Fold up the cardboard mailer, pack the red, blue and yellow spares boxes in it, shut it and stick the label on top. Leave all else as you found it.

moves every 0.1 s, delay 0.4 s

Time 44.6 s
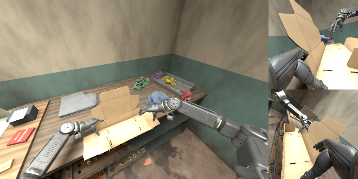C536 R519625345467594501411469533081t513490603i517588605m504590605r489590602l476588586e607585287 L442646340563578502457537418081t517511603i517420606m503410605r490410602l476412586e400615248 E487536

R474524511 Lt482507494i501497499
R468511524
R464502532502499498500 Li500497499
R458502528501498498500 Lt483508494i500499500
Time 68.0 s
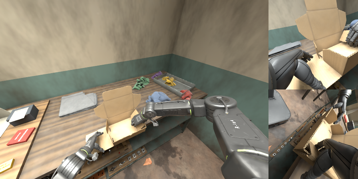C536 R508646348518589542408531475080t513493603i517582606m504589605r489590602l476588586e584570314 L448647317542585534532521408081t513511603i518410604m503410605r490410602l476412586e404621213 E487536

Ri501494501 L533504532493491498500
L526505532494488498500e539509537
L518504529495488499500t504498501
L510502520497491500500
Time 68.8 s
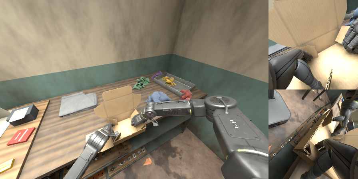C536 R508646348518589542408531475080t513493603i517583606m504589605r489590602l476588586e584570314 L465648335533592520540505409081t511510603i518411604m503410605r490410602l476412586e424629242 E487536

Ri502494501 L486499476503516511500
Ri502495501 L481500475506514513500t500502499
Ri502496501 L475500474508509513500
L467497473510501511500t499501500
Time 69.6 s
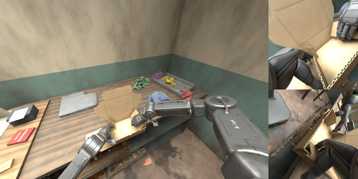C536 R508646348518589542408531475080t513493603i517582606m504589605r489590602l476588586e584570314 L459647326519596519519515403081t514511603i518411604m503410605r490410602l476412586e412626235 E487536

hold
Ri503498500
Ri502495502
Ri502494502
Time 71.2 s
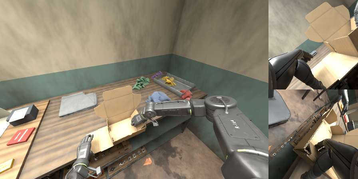C536 R508646348518589542408531475080t513493603i517582606m504589605r489590602l476588586e584570314 L436642307491582557526557422081t513511603i518411604m503410605r490410602l476412586e406619199 E487536

L506543483495512493500
Ri503495501 L503531500494508487500
Ri503497501 L500516513495500483500
Ri503497500 L499505520498492482500
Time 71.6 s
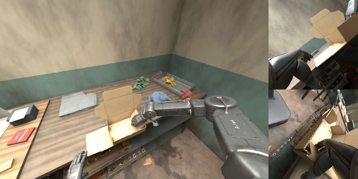C536 R508646349518589542408531475080t513493603i517583606m504589605r489590602l476588586e584571315 L433652289492578562523562425081t513511603i518411604m503410605r490410602l476412586e406609182 E487536

L500494520502489489500
Ri503498500 L502484516506490500500
L503472514507497507500
Ri503497501 L504463513507506509500e487495507
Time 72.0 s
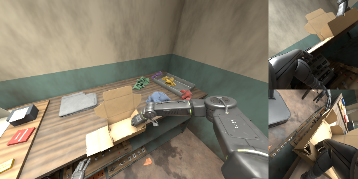C536 R508646349518589542408531475080t513493603i517582606m504589605r489590602l476588586e584570314 L435664286508581557522555419081t513511603i518411604m503410605r490410602l476412586e404608183 E487536

Ri503496501 L505460515505513508500e471487513
L506464516504519507500e463482519
Rt502500500i503495501 L507471516503520509500
L507477514503521511500
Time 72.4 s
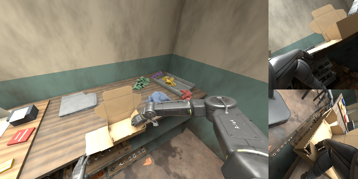C536 R508646349518589542408531475080t513493603i517583605m504589605r489590602l476588586e584570314 L435659292507578562533557425081t513511603i518411604m503410605r490411602l476412586e408613185 E487536

L507481514503520513500
Ri503495501 L506483515503520513500
L507484518503519514500
Ri503494502 L508484521503518515500
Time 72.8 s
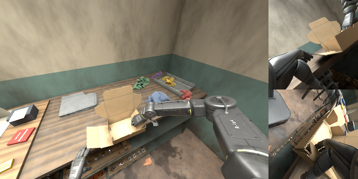C536 R508646349519589542408531475080t513493603i517582606m504589605r489590602l476588586e584570314 L437646298512576564510563423081t513511603i518411604m503410605r490410602l476412586e395606192 E487536

L510484524503518516500
Ri503494501 L511484526501517517500i501498499
L513483527499516517500
Ri503495501 L514483527496515517500
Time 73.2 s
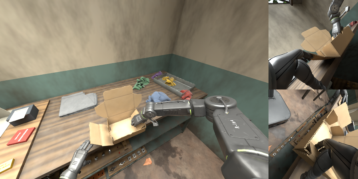C536 R508646349519589542408531475080t514493603i517582606m504589605r489590602l476588586e584570314 L439641302514576564486565426081t513511603i517412605m503410605r490410602l476412586e388602198 E487536

L516482526495515517500i501495498
L518482525493516517500
L522484523493516517500i500493498
L524487522493516517500i500493497
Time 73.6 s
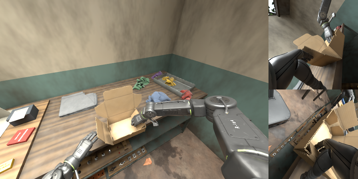C536 R508646348519589542408531475080t514493603i518581606m504589605r489590602l476588586e584570314 L443635312512578562456560433081t513511603i518414605m503410605r490410602l476412586e379595218 E487536

Ri502496501 L524494520494515517500
L523501518493515517500i501494498
L522508515490512516500i501494498
Rt502500500i503497500 L520514513487507514500i502495498
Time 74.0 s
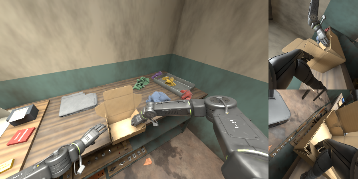C536 R508646348519589542408531475080t514493603i518581606m504589605r489590602l476588586e584570314 L448631319507583555437546438081t513511603i518413605m503410605r490410602l476412586e376588233 E487536

Ri503498500 L515518509486503516500e518487545
L511521506489502519500i502499500
Ri502495502 L505521502490501521500i501501501
L501522499488498521500
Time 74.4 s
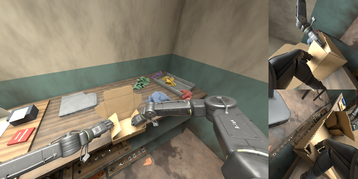C536 R508646348519589542408531475080t514493603i517581606m504589605r489590602l476588586e584570314 L455631325499588548419527447081t513511603i517409603m503410605r490410602l476412586e378582250 E487536

Ri502496501 L499522498486496519500i502505502m503502501
Ri503498500 L498517498484493517500m502502500
R505505501i503500499 L497512497486494515500i501504501
R509500504501500498500i503503499 L496507497489495514500m501502500
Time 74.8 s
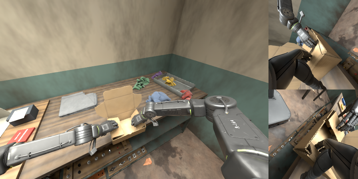C536 R508646348519589542408531475080t514493603i517582606m504589605r489590602l476588586e584570314 L458638327479592534415500448081t513511603i517405602m502408605r490410602l476412586e386578266 E487536

R512494508502499498500i502505498 L495502497492498511500i500504501m501503501
R514488510502498498500i502505498 L495499497495501508500i500506502
R510487509502498498500t498498501i500505498 Li500508503
R506490505t497497501i500503499 Li500510503
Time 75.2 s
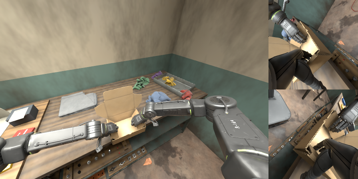C536 R508646348519589542408531475079t514493603i518580607m504589605r489590602l476588586e584570314 L457643326462591519420478445081t513511603i518409603m504409605r490410602l476412586e391577273 E487536

Ri499500500 Li500511503m501505501
Rt499499500i498498501 L498502498499500501500i501512503
Rm499497501 Li501513504m501505502
Ri497496501m499496501 Li501515504
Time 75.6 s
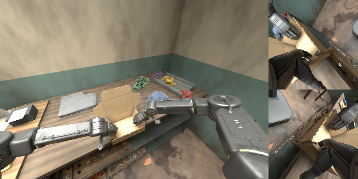C536 R511643351520588544410533474081t515492603i521589604m504590605r489590602l476588586e585568312 L455642325453587513423467446081t513511603i518408603m504409605r490410602l476412586e393575275 E487536

Rr501500500 L497502498i501515504
Ri498494502m500494501
Ri498494502m500493501 Lm500502500
Ri498493502 Li500512503
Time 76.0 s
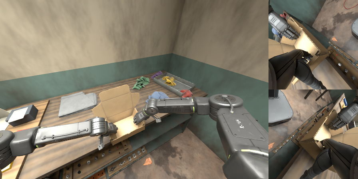C536 R512642351520587544410534473081t513490603i520592603m503593605r489590602l476588586e586568312 L456642325453587513422466447081t513511603i517410604m504410605r490410602l476412586e393575276 E487536

Rm500492502
Ri499493502r500499501 Lm500501500
Ri499493502m501492502
Ri499492503m501491502r500499500 Lm501501500
Ri499490503 Lm501500500
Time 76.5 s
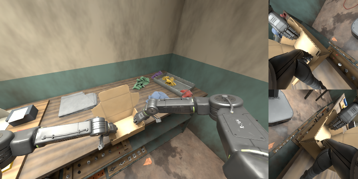C536 R512642351520587544410534473081t513490603i518591603m503593604r490591602l476588586e586568312 L456642325453587513422466447081t513511603i518412605m503412606r490410602l476412586e393575276 E487536

Ri499489503m500491501 Li501513503
Ri499489503
Ri499489503m500491501
Ri499488503m501492501
Rm501492501
Ri499487503
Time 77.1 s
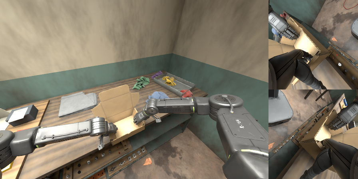C536 R512642351520587544410534473081t513490603i518589604m503590605r490590602l476588586e586568313 L456642325453587513422466447081t513511603i518412604m504411605r490410602l476412586e393575276 E487536

hold
Lm500500499
hold
hold
Lm500499500
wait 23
R501501501499499501500t500504501i500493502m500498500r500495500l500497502 L498502500501501499500t500491501i500507502m500506500r500506500l500504502
R500502502499498503500t500510501i500496501m500499500r500489500l500492504 L497503501502502497500t500485501i500504501m500512500r500512500l500508504
R499503502498497505500t499513501i500497501m500499500r500488500l500491504 L497504501503503496500t499485501i500503501m500513501r500513500l500508504
R497502502498497506500t499513500m500499500r500501500l501491504 L497504502503503495500t499488500m500500501r500513500
R497502502498496506500t500511500l501492502 L498503502504503495500t500488500i500502501r500499500l500507503
R496501502498496506500t500512500l500491502 L498503502504503495500t500497500i500505501m500502500r500499500l501500500
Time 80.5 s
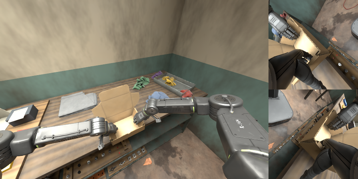C536 R512642351519588544410534473081t513490604i518588604m503590605r490588602l476587586e586568313 L456642325453588513422466447081t513509604i518412604m504411605r490412602l477413586e393575276 E487536

R496502501498496507500t500503500i500495501m500498500r500498501l500506498e499503500 L498503502504503494500t500496500i500506502m500505500l500499499
R495502501498496507500t500508500i499491503m500496501 L499502502504503494500t500496500i500507502m500508500r500502501
R495501501498496507500t500501500i500494502m500498501 L499501503504503494500i500508501l500501501
R495501501498496506500t500506499i500490501m500493500l500501500 L499501502504504494500r500502500
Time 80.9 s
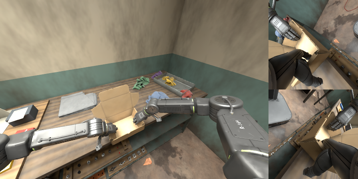C536 R511643352512590542409527468070t512506605i518589604m503590605r490586602l477576591e586569312 L455643326459589518418473449065t512491605i517413605m504414605r490422602l477422591e391576273 E487536

R496501501499496506500 L499501502504504494500t500497500i500506500m500503500r500501500l500501500
R496501501499496507500 L500501502504503494500t500497499i500505500m500503500l500502501
R496501500498496507500t500503500i500495500m500497500l500501500 L500500502504503494500t500497499i500505500m500503500r500501500
R496500500498496507500t500503500i500494500m500497500 L500500502504503494500t500497499i500505500m500503500l500503501
